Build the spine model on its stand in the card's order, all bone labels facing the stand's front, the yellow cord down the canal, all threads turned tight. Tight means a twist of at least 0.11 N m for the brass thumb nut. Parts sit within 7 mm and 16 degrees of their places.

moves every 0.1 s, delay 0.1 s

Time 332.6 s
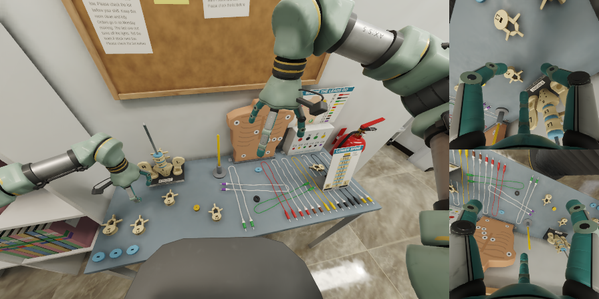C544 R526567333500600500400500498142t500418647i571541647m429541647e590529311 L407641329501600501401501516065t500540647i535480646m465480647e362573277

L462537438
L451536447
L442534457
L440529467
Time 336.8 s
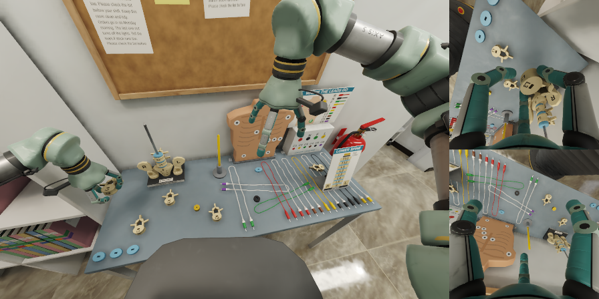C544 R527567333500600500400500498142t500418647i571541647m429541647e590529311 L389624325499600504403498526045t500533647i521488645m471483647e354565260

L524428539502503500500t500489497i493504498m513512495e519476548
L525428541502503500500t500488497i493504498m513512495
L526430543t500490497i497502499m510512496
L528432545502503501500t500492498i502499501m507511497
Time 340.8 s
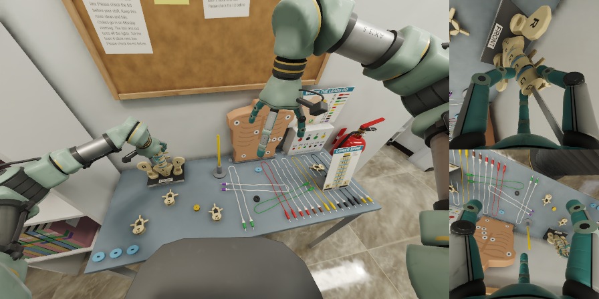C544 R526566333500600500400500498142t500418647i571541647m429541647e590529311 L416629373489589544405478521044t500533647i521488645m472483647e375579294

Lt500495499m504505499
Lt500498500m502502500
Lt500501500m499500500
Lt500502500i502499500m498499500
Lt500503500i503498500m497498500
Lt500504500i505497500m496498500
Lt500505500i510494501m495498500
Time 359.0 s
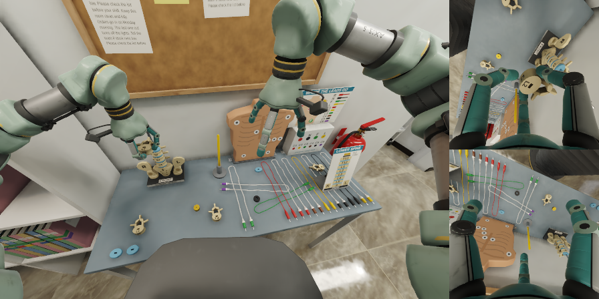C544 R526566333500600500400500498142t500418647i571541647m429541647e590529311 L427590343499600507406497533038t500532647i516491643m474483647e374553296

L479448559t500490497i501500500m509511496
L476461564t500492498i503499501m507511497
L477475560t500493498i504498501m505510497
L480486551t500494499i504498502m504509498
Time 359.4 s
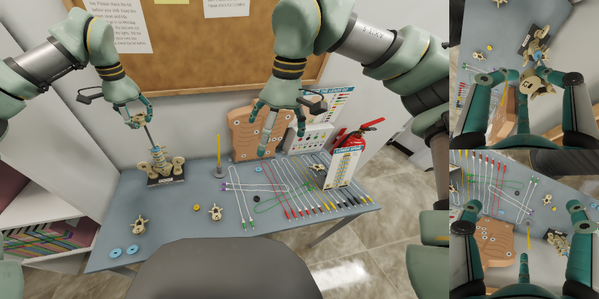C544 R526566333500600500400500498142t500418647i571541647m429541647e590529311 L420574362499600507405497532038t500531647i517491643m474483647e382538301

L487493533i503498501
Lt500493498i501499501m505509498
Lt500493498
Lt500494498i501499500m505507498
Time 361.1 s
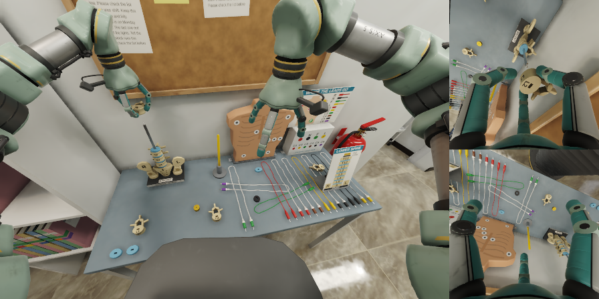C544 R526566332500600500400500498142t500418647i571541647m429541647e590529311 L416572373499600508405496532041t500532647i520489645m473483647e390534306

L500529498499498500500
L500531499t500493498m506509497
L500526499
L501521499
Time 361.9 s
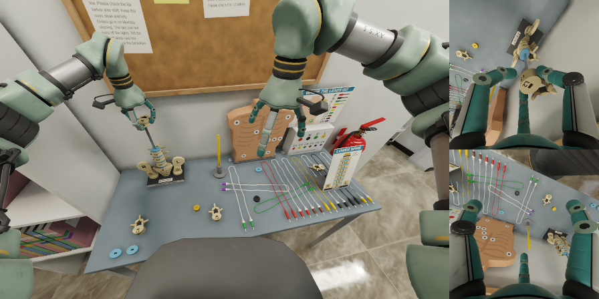C544 R526566332500600500400500498142t500418647i571541647m429541647e590529311 L416587373498600507405496530041t500532647i520489645m473483647e387544306

L501536496521500504500
L501536495524500505500
L501541495522500505500
L501551496517500503500
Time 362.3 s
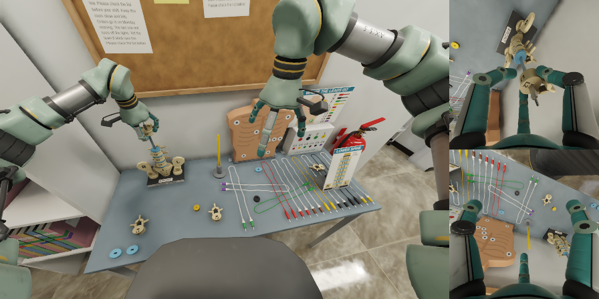C544 R526566332500600500400500498142t500418647i571541647m429541647e590529311 L416599373494596526405486529041t500532647i520489645m473483647e379556301

L501555497t500493498i499500499m507509497
L501549498t500492498i498501499m508509497
L501535498
Lm508510497
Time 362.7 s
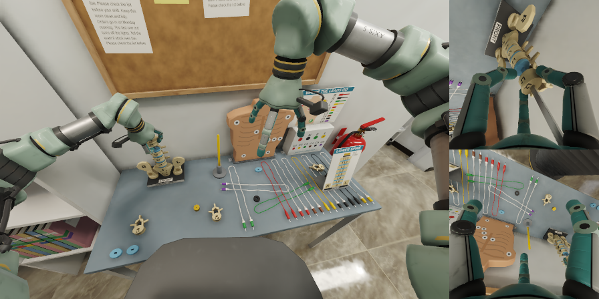C544 R526566332500600500400500498142t500418647i571541647m429541647e590529311 L416615373492592539406480526041t500532647i519489644m473484647e375568296

L501507498
hold
Lt500493498i501499500m506509497
Li502499501m506508498
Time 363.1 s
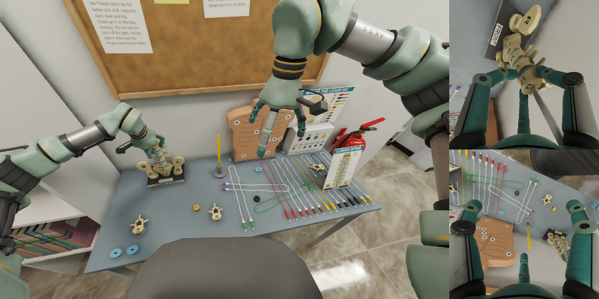C544 R526566332500600500400500498142t500418647i571541647m429541647e590529311 L416619373492591540406480526040t500531647i518490644m473484647e375571295

Lt500495499m504506499
Lt500498500i500501500m502502500
Lt500501500i499500499m499500500
Lt500502500i501499500m498499500
Lt500503500i502498500m497498500
Lt500504499i504498500m497498499
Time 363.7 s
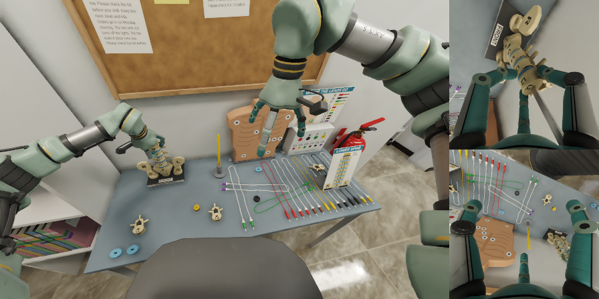C544 R526566333500600500400500498142t500418647i571541647m429541647e590529311 L416620373492592539406480526044t500534647i519489644m471483647e375571296

Lt500505499i510494501m496498499
Lt500503500i511494502
Lt500501500i509495502
Li505497501
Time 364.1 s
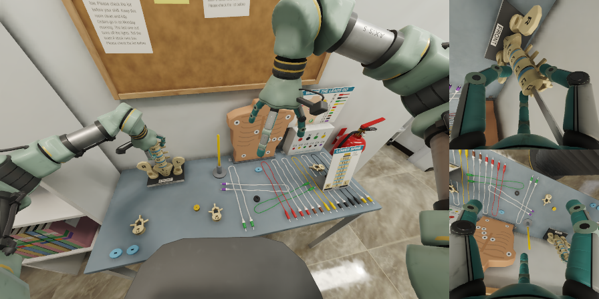C544 R526566332500600500400500498142t500418647i571541647m429541647e590529311 L416620373492592539406480526057t500538647i529483645m467481647e375571295

Li503499501
hold
L501497497
L504491487
L505486474
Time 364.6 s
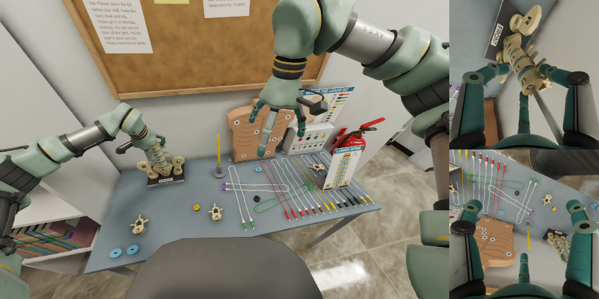C544 R526566332500600500400500498142t500418647i571541647m429541647e590529311 L416620372492592539406480526060t500538647i533481647m467480647e375571295

L500492456499499500500
L493504441496497498500
L484520432492495497500
L479530429488492495500
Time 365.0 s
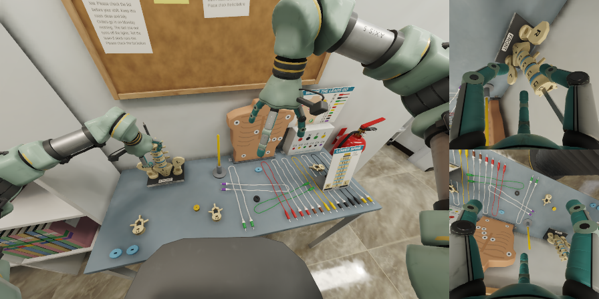C544 R526566332500600500400500498142t500418647i571541647m429541647e590529311 L415618359492592538405481525060t500538647i533481647m467480647e370569290

L475537429485490493500
L475539430482488492500
L474540430482486493500
L475540430482485493500
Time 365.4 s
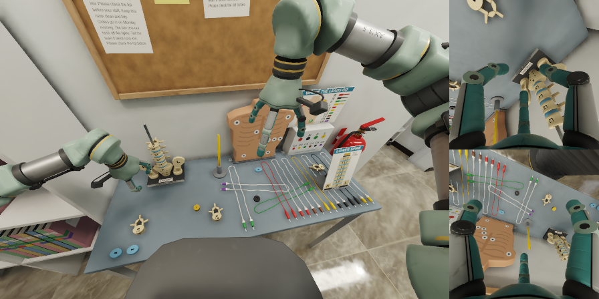C544 R526566333500600500400500498142t500418647i571541647m429541647e590529311 L408630337495597522402492517060t500538647i533481647m467480647e361573276

L474540430484484495500
L474541430486484495500
L474541430490486497500
L474541430493487498500
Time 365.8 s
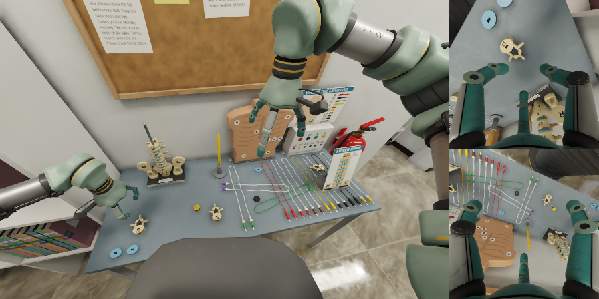C544 R526566333500600500400500498142t500418647i571541647m429541647e590529311 L399644315499600505400499500060t500538647i533482647m467480647e355574261

L476538435496490499500
L479534440498492500500
L481530447499495500500
L484525454500496500500
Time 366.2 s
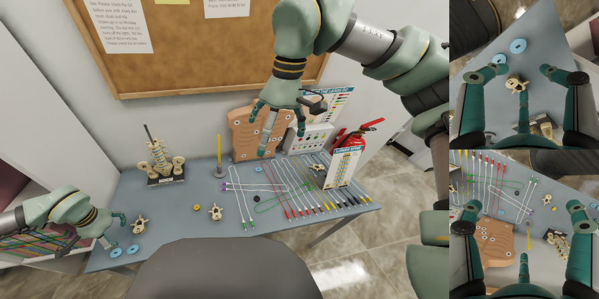C544 R527566333500600500400500498142t500418647i571541647m429541647e590529312 L392656295500600500401500489060t500538647i533482647m467480647e351570246

L489517468
hold
L499502493
hold
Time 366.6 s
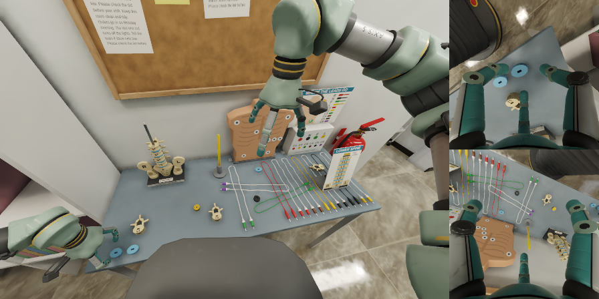C544 R527566333500600500400500498142t500418647i571541647m429541647e590529312 L388662285500600500401500486060t500538647i533482647m467480647e350565240

hold
hold
L500512500t500498499i497501499m503502499
L500525502500499500500t500490497i486507496m513508496
L500532502t500497499i496502499m503502499
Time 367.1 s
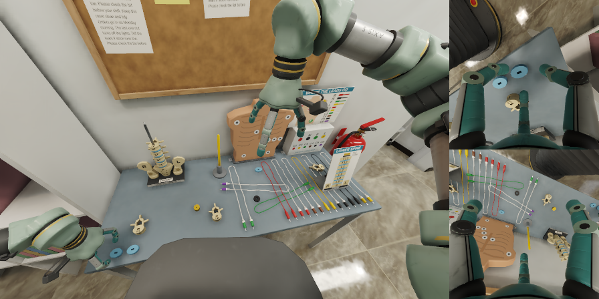C544 R526566333500600500400500498142t500418647i571541647m429541647e590529312 L388664285500600500401500487057t500537646i532482646m468481646e350565240

L500528501t500489498i487508496m513507497
L501518499t500503502i505497502m496498502
hold
L501502499
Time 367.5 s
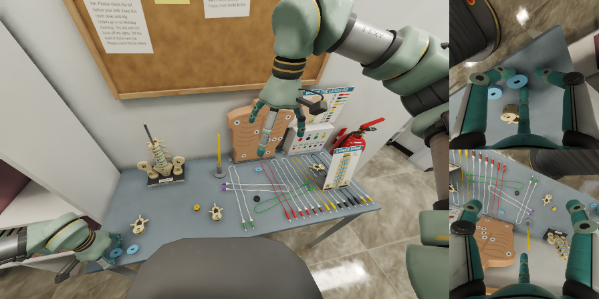C544 R526566333500600500400500498142t500418647i571541647m429541647e590529312 L388673286501600500401501486041t500530645i524486645m475486645e351571242

hold
Li503499501m498499501
Lt500502501i503499501m498499501
Lt500496501i497502501m503502501
hold
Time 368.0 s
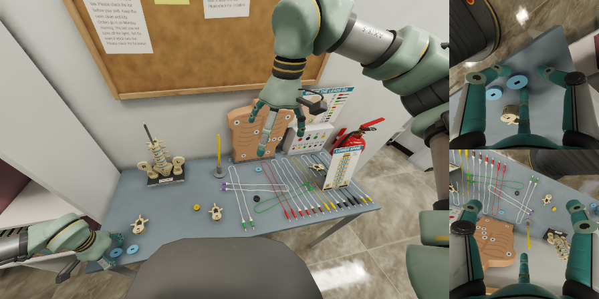C544 R526566333500600500400500498142t500418647i571541647m429541647e590529312 L388673286500600500401500486050t500534647i529484646m471484646e351572243

Lt500494500i496502500m504502500
Lt500493500i495503500m505503500
Li495503500m505503500
Lt500495498i495503498m505503498
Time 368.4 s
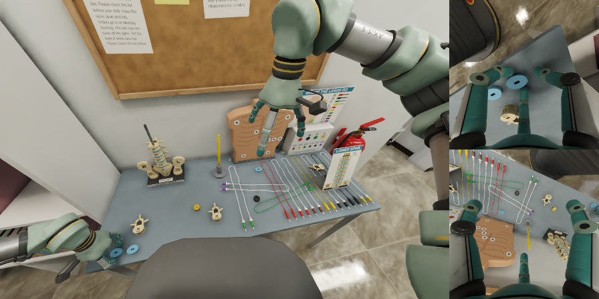C544 R526566333500600500400500498142t500418647i571541647m429541647e590529312 L387673286500600500401500486040t500527647i525486647m475486647e351572243

Lt500485494i483510492m517510492
Lt500479490i475514486m524514486
L501492500t500486494i480510490m520510490
L502478502t500496498i485505494m515504494
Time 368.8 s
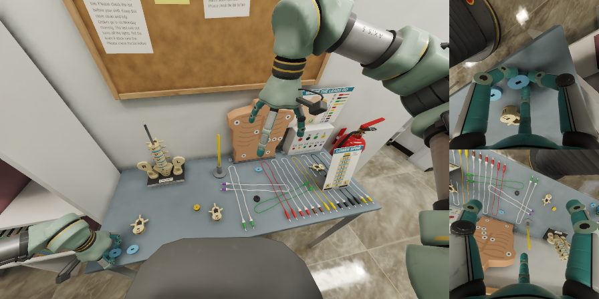C544 R526566333500600500400500498142t500418647i571541647m429541647e590529312 L388673286500600500401500486023t500515643i520492645m479492644e351572243

L505462513t500503502i493500499m507499499
L509448527t500506503i498497501m502497501
L513439541
L515435550500499501500t500504502i498498500m502498500
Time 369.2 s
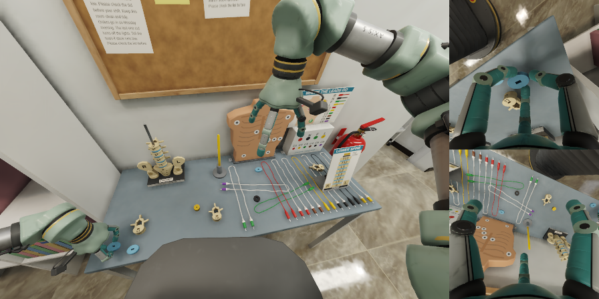C544 R527566333500600500400500498142t500418647i571541647m429541647e590529312 L389662291500600500401500486029t500519645i522490646m478490646e350569243

L516433554t500504501i499498500m501498500
L516433555500499500500e509504542
L516433555500499500500m501498500
L517433555m502499500
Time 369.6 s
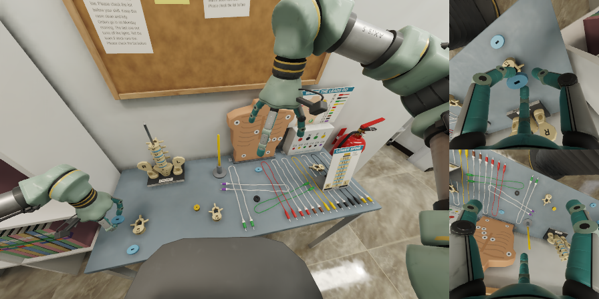C544 R526566333500600500400500498142t500418647i571541647m429541647e590529312 L393642308500600500401500485034t500524646i522488647m478488647e352570251

L517433555500499500500
L517433555
L517433556500498500500i498500500m503500500
L517434556
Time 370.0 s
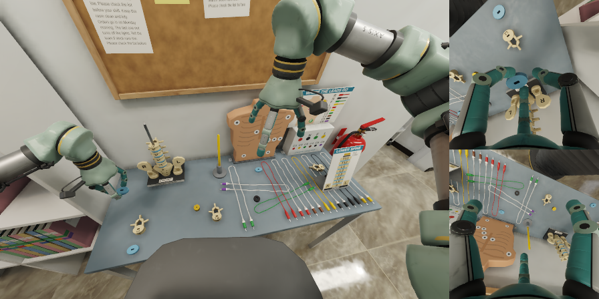C544 R526566333500600500400500498142t500418647i571541647m429541647e590529311 L398621326500600500401500484034t500524646i522487647m478487647e356569267

L518435556
L518435556500499500500i497500499m503501499
L518436557
L518436559501498501500i496500499
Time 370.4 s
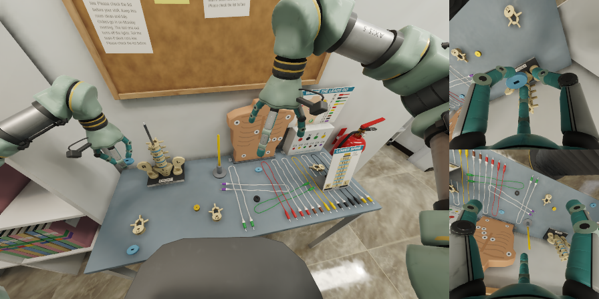C544 R526566333500600500400500498142t500418647i571541647m429541647e590529311 L403601344500600499402500482034t500524646i522487647m478487647e365560284

L518439560m503501499e550447549
L518441561i496501499m503501499
L517448557
L515459551m504501498
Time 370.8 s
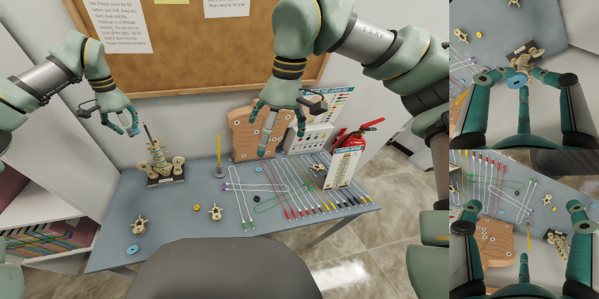C544 R526566332500600500400500498142t500418647i571541647m429541647e590529311 L409583363500600499402500481034t500524646i522487647m478487647e379545299

L512473538
L507486522m504501498
Lm504501499
Li495501498
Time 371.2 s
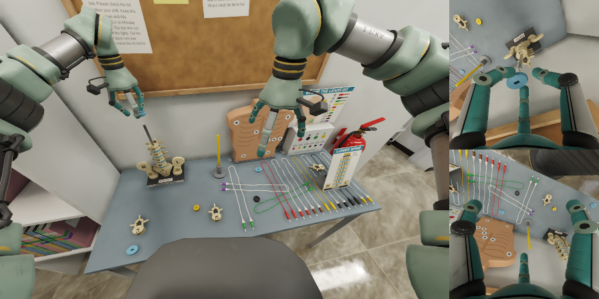C544 R526567332500600500400500498142t500418647i571541647m429541647e590529311 L412574375500600500402499481033t500524646i522487647m478488646e394535309

hold
L500499498
hold
Lm505501499
L501501498
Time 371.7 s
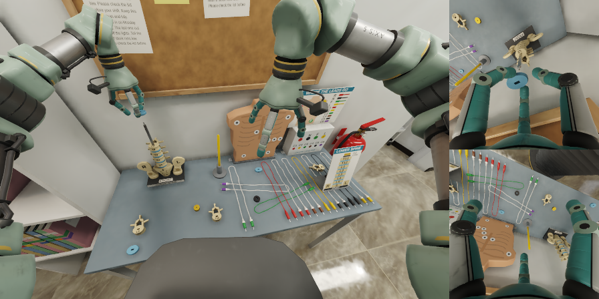C544 R526566332500600500400500498142t500418647i571541647m429541647e590529311 L412574376499600500402499481033t500524646i521488646m478488647e396535309

L500511498
L499522497
L499527497m506501498
L499525497
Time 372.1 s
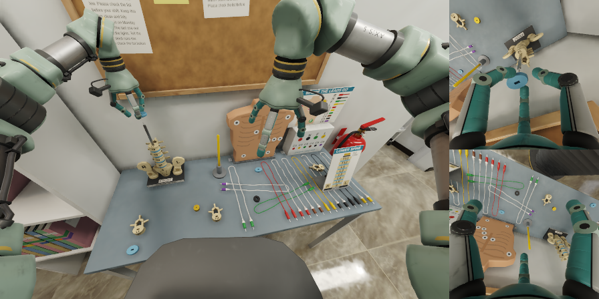C544 R526566332500600500400500498142t500418647i571541647m429541647e590529311 L412577375499600500402499481033t500524646i521488646m478488647e394537309

L500521498
L500518498i495501499
L501517498501500499500
L501517498501500497500
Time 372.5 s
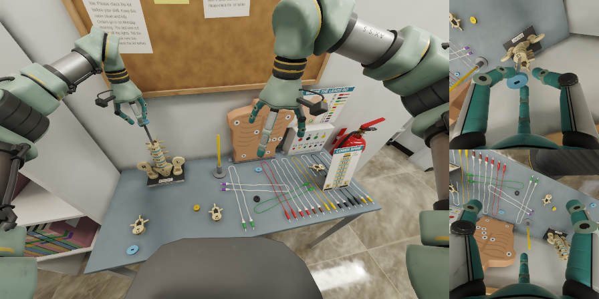C544 R526566332500600500400500498142t500418647i571541647m429541647e590529311 L412585375499600500402499481033t500524646i522488646m478488647e392542309

L500514498502500491500m506500498
L498510498503500485500
L497507498504500480500
L497506497505500477500
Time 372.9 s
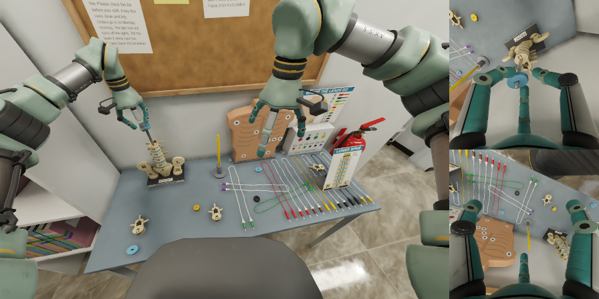C544 R526566332500600500400500498142t500418647i571541647m429541647e590529311 L412590375507600502402507481033t500524646i522488647m479488646e389547307

L498505497505500476500
L498505498505500477500
L499504498505500479500i494500498
L499504498504500483500
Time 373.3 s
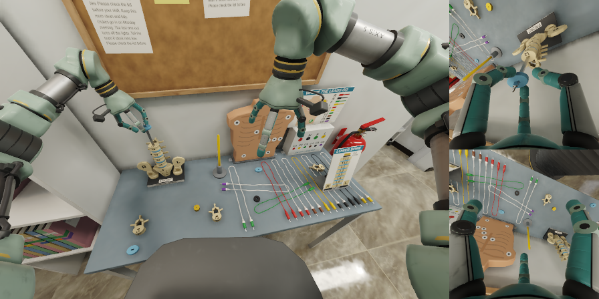C544 R526566332500600500400500498142t500418647i571541647m429541647e590529311 L411592375531595507407532482033t500524646i522488647m479488646e383555304

L500505498m505499499
L501508499501500497500
L502516499499500504500i493500498
L503526499499500508500
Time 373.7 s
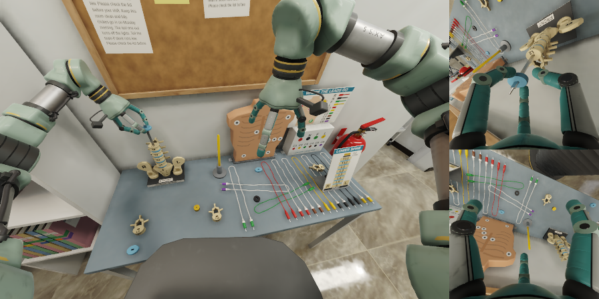C544 R526566332500600500400500498142t500418647i571541647m429541647e590529311 L411594375544589509413545483033t500524646i522488647m479488646e380560301

L503540499499500508500
L502549498
L501546498
L501536498
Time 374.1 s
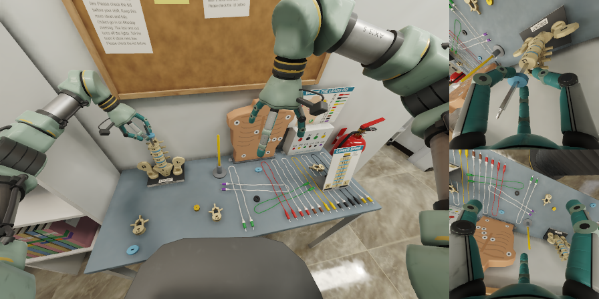C544 R526566332500600500400500498142t500418647i571541647m429541647e590529311 L411605375538592508409539482033t500524646i522488647m479488647e380564301

L501521498
Lm506500499
hold
hold
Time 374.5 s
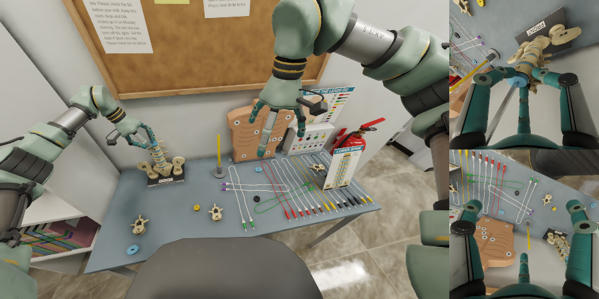C544 R526566332500600500400500498142t500418647i571541647m429541647e590529311 L411614375537592508409538482033t500524646i521487647m478487647e380570300

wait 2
Lm507501498
hold
Lt500509500i502496499m499497498
Lt500510500i505494499m496495498
